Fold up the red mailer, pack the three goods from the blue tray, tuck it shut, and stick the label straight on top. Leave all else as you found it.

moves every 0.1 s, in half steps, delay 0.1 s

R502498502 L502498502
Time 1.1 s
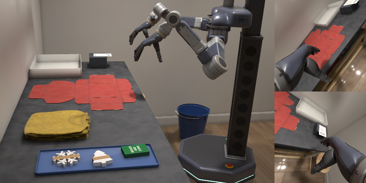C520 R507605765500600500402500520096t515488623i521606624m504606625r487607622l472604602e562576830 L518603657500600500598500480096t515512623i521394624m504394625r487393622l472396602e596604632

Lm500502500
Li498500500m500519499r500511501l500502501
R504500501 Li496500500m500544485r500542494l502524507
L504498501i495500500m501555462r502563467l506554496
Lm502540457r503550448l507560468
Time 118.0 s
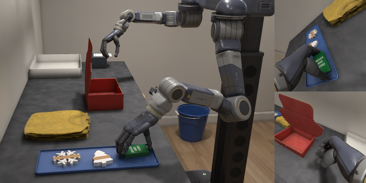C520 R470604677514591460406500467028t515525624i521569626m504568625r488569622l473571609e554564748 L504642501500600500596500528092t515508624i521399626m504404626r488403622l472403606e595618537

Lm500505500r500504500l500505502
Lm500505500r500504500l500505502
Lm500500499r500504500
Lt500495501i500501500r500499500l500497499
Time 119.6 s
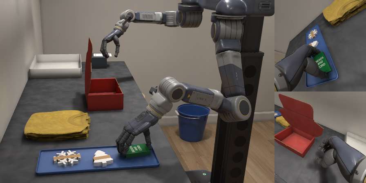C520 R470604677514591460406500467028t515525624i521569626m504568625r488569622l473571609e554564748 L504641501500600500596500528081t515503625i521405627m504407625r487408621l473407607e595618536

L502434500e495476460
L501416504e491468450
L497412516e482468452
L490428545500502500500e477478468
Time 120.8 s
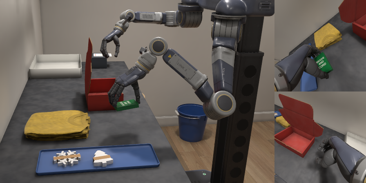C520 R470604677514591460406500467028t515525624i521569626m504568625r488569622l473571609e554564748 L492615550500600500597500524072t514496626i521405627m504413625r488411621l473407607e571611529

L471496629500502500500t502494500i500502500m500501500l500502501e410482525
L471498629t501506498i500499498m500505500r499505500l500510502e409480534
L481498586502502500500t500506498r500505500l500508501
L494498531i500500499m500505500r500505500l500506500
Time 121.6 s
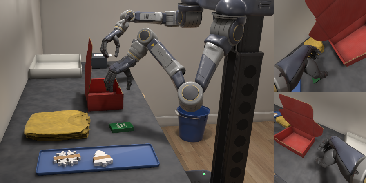C520 R470604677514591460406500467028t515525624i521569626m504568625r488569622l473571609e554564748 L485615579500600500597500523061t515493624i521411625m504423625r487421622l473420609e553607535

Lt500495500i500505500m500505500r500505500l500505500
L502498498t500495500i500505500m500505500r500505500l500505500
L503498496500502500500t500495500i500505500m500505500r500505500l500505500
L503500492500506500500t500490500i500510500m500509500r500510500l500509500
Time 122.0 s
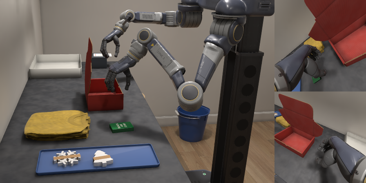C520 R470604677514591460406500467028t515525624i521569626m504568625r488569622l473571609e554564748 L485615579501600500597500523049t515487624i521417625m504429625r488427622l473426609e553607535

L504500489500512500500t500488500i500512500m500512500r500512500l500512500
L506502487500514500500t500489500i500512500m500505500r500505500l500505500
L507502485502516502500t500489500i500512500m500502500r500504500l500503500
L507500485502516502500t500499500i500501500m500498500r500499500l500497500
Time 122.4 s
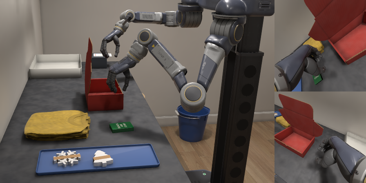C520 R470604677514591460406500467028t515525624i521569626m504568625r488569622l473571609e554564748 L485615577501600499599499516026t515475624i521429625m505439625r487437622l473437609e556607534

L505500485500516500500t500501500i500501500m500498500r500499500
L504502487500516500500t500502500m500495500r500495500l500495500
L505502485500516500500
L507502485500516500500t500503500i500498500m500494500r500495500l500495500
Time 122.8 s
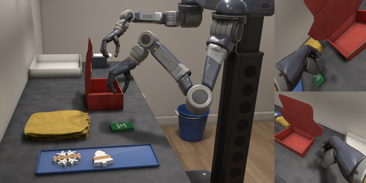C520 R470604677514591460406500467028t515525624i521569626m504568625r488569622l473571609e554564748 L486616574500600500600500501024t515473624i521433626m504435625r487434622l473432609e562608531

L507502485500516500500
L505500485500516500500t500505500i500495500m500495500r500495500l499495500
L505500485500516500500
L505502485500516500500t500505500i500495500m500496500r500495500l500496500e517496487
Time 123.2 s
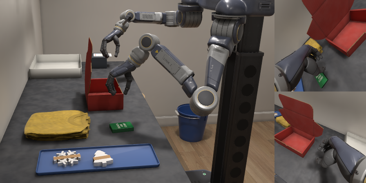C520 R470604677514591460406500467028t515525624i521569626m504568625r488569622l473571609e554564748 L487616570500600500599500489033t515477624i521430626m504429625r487429622l473427609e565609529

L507502485500516500500t500504500i500496500m500496500r500496500l500496500e517496487
L507502485500516500500t500505500i500496500m500496500r500496500l500496500e514498490
L507502485500516500500t500504500i500496500m500496500r500496500l500496500
L505500485502516500500t500504500i500496500m500496500r500496500l500496500
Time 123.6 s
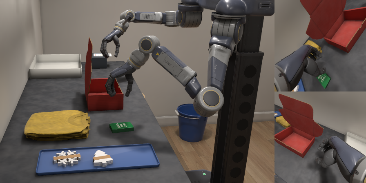C520 R470604677514591460406500467028t515525624i521569626m504568625r488569622l473571609e554564748 L488617567500600500597500476043t515482624i521424626m504424625r487424622l472422609e569608527

L505500485502516500500t500504500i500496500m500495500r500496500l500495500
L505502485500516500500t500504500i500496500m500496500r500496500l500496500
L505502485500518500500t500505500i500495500m500495500r500495500l500496500
L506502487500518500500t500505500i500496500r500496500l500496500
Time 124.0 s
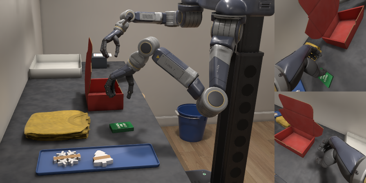C520 R470604677514591460406500467028t515525624i521569626m504568625r488569622l473571609e554564748 L488617564500600500593500464053t515487624i521419626m504419625r487419622l472416609e571608525

L506502487500516502500t501505500i500495500m500495500r500495500l500496500
L505502485500516502500t501505500i500496500m500496500r500496500l500496500
L505502485500516500500t500505500i500495500m500495500r500495500
L505504483500520500500t500505500i500496500m500496500r500496500l500497499
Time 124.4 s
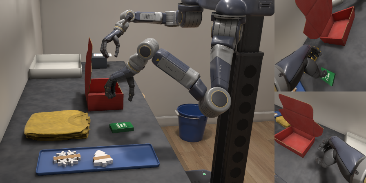C520 R470604677514591460406500467028t515525624i521569626m504568625r488569622l473571609e554564748 L489618561499600500588501453063t515492624i521414626m504414625r487413622l472411609e573607524

L506514479500530500500t500503500
L507524475500542500500
L505534470500554498500
L504540466500560500500e487478479
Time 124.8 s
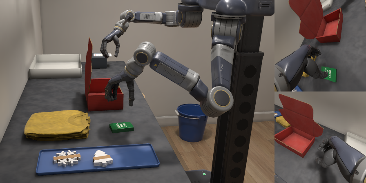C520 R470604677514591460406500467028t515525624i521569626m504568625r488569622l473571609e554564748 L490622556500600500572500430071t515496624i521410626m504410625r487410622l472408608e573605522

L504540466500560500500
L503534470500554500500
L504524480500540502500
L504514489500524502500
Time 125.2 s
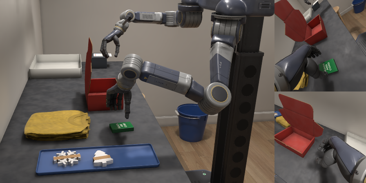C520 R470604677514591460406500467028t515525624i521569626m504568625r488569622l473571609e554564748 L490630550501600500540500408071t515497624i521410626m504410625r487410622l472408608e570601519

L503506494
hold
hold
L502506500
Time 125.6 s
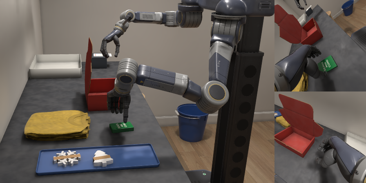C520 R470604677514591460406500467028t515525624i521569626m504568625r488569622l473571609e554564748 L491632548500600500530500404071t515497624i521410626m504410625r487410622l472408608e568600519

L502516498t500499500i500499500l500501500
L503528496i500501500
L503536496i500501500
L502536498l500501500
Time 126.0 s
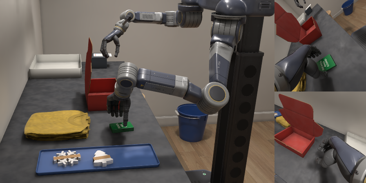C520 R470604677514591460406500467028t515525624i521569626m504568625r488569622l473571609e554564748 L491636548500600500530500405071t515496624i521410626m504410625r487410622l472409608e569602520

L500530500l500502501
L502520500
L502512498
Ll500498499
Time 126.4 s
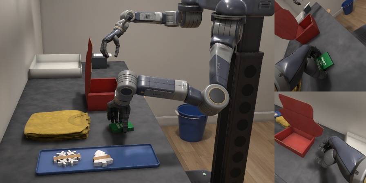C520 R470604677514591460406500467028t515525624i521569626m504568625r488569622l473571609e554564748 L491642548500600500530500405070t515496624i521411626m504410625r487410622l472410609e570604522

L502500500l500498499
Lt500496500i500503500m500504500r500504500l500504500
Lt500495500i500504500m500505500r500505500l500507501
Li500504500m500505500l500507501
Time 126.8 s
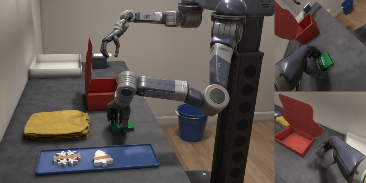C520 R470604677514591460406500467028t515525624i521569626m504568625r488569622l473571609e554564748 L491643548500600500530500405065t515493624i521413626m504413625r487413622l473414609e570604522

Lt500496500i500504500m500505500r500505500l500505500
Lt500496500i500504500m500505500r500505500l500504500
Lt500496500i500504500m500505500r500505500l500504500
Lt500496500i500505500m500505500r500505500l500504500
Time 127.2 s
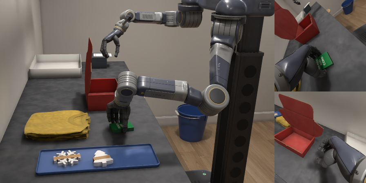C520 R470604677514591460406500467028t515525624i521569626m504568625r488569622l473571609e554564748 L491643548500600500530500405056t515489624i521418626m504419625r487418622l473419609e570604522

Lt500496500i500505500m500505500r500505500l500504500
Lt500501500i500505500m499500500r500505500l500504500
Lt500496500i500501500m500500499r500504500l500501500
Lt500490499i500502499m500501499r500501500
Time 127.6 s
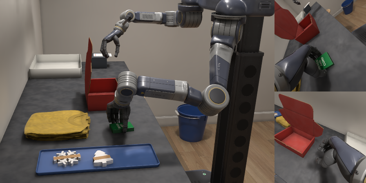C520 R470604677514591460406500467028t515525624i521569626m504568625r488569622l473571609e554564748 L491643548500600500530500405053t515489625i521422626m504421626r487423622l473424609e570604522

Lt500484498i500504499m500503499r500501500
Li500506499m500503500
Li500508499m500505499l500501500
Lr501503499
hold
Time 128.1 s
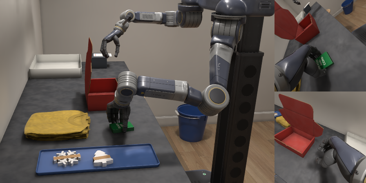C520 R470604677514591460406500467028t515525624i521569626m504568625r488569622l473571609e554564748 L491643548500600500530500405050t516486624i521421625m504422625r487422622l473424609e570604522

Lm500505500
hold
hold
L502492500
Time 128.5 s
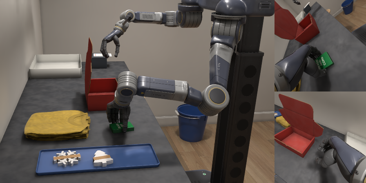C520 R470604677514591460406500467028t515525624i521569626m504568625r488569622l473571609e554564748 L491643548500600500530500405050t516487624i521422625m504422625r488423622l473425609e570604522

L502482500e496488491
L502464498
L502444498
L502422500
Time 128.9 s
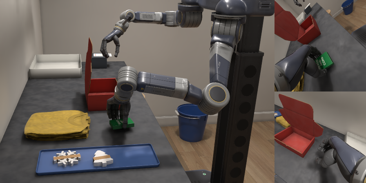C520 R470604677514591460406500467028t515525624i521569626m504568625r488569622l473571609e554564748 L491637548500600500530500405050t516487624i521422625m504422625r488423622l473425609e570602520

L502410502500496500500
L501420504500486500500e491474480
L501442508500474500500
L502466511500458500500
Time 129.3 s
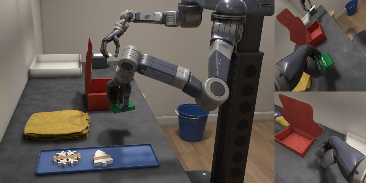C520 R470604677514591460406500467028t515525624i521569626m504568625r488569622l473571609e554564748 L491620548500600500537500407050t516487624i521422625m504422626r488423621l473425609e567597516

L501484514500446500500
L501492516500442500500
L501494516500442500500
L501494516502440500500
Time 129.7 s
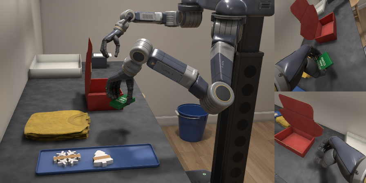C520 R470604677514591460406500467028t515525624i521569626m504568625r488569622l473571609e554564748 L491616552500600500571500429050t515486624i521422625m504422626r488425621l473425609e572601518

L500494520502442500500e510516514
L496494536500446500500
L490496555500452500500
L484498580500462500500
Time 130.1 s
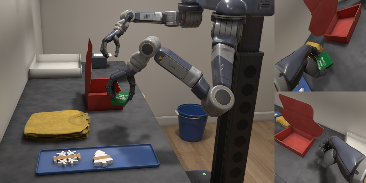C520 R470604677514591460406500467028t515525624i521569626m504568625r488569622l473571609e554564748 L489615560500600500595500469050t515486624i521422625m504422626r488425621l473425609e572606523

L478498602500468500500
L475498615500472500500
L472498623500474500500e400480547
L472498625500476500500e398474559
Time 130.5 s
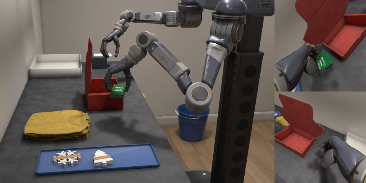C520 R470604677514591460406500467028t515525624i521569626m504568625r488569622l473571609e554564748 L483615585500600500600499491050t515486624i521422625m504422626r488425621l473425609e553604531

L472498625502476500500e401474576
L472500625502476500500e409472589
L472500625500476502500e419466601
L472500625500478502500e432464608
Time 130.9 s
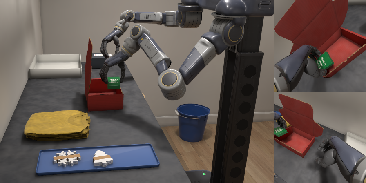C520 R470604677514591460406500467028t515525624i521569626m504568625r488569622l473571609e554564748 L476615613501600499600499510050t515486624i521422625m504422626r488425621l473425609e533597551

L469502616502480502500e446464608
L458518588502486500500e466472585
L449538558502494500500m501505498r500501500
L456556531
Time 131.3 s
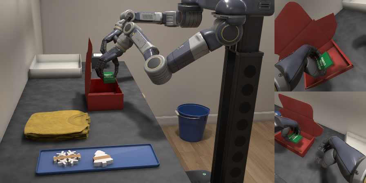C520 R470604677514591460406500467028t515525624i521569626m504568625r488569622l473571609e554564748 L468618632501600499598499521050t515486624i521422625m504422626r488425621l473425609e525591567

L472568511502500502500
L487578502
L498578498
L502558498
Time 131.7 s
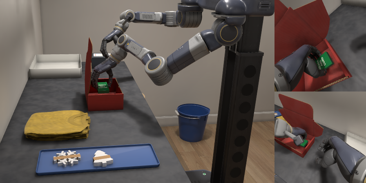C520 R470604677514591460406500467028t515525624i521569626m504568625r488569622l473571609e554564748 L462634635500600500598500521050t515486624i521422625m505422625r488425621l473425609e526594572

L504536499e504506499
L504522499e500500498
L503514496e502502500
Le502504502
